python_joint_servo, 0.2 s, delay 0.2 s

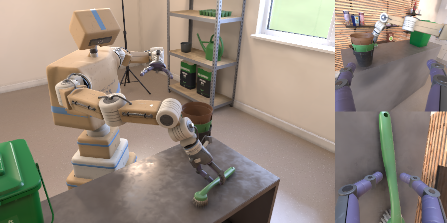R joints 98 37 -81 32 -67 -3 116, 644 -461 29, 52 3 -85, 72 -55 42, 30, tips 0 -24 146, 0 23 147. L joints 67 57 -48 138 -30 6 -171, 336 45 225, 17 -98 -12, -98 -18 11, 126, tips 0 75 146, 0 -74 147. Torso joints 361. Camera 603 -1203 667, -15 88 -45, 99 17 -1
right.servo_j([1.702, 0.638, -1.406, 0.566, -1.165, -0.061, 2.026])
right.gripper.move(0.030)
right.move_thumb(0.000, -0.024, 0.146)
right.move_index(0.000, 0.023, 0.147)
left.servo_j([1.167, 0.989, -0.839, 2.401, -0.518, 0.099, -2.983])
left.gripper.move(0.126)
left.move_thumb(0.000, 0.075, 0.146)
left.move_index(0.000, -0.074, 0.147)
torso.move(0.361)

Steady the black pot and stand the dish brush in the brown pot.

right.servo_j([1.705, 0.634, -1.409, 0.555, -1.165, -0.056, 2.021])
right.gripper.move(0.022)
right.move_thumb(0.000, -0.020, 0.146)
right.move_index(0.000, 0.018, 0.147)
